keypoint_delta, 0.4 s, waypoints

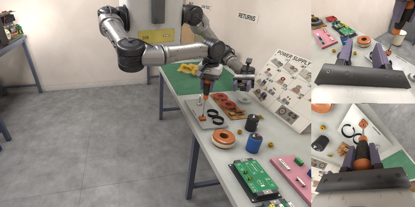R 229 388 781, 1 100 1, -89 1 45, 29. L 404 414 829, -50 1 -87, -85 21 49, 46. Base. Camera 1429, 0 52 85, 100 0 0

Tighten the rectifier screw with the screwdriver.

R500502502469500502531500490 L500500500500499500500499500 B500500500
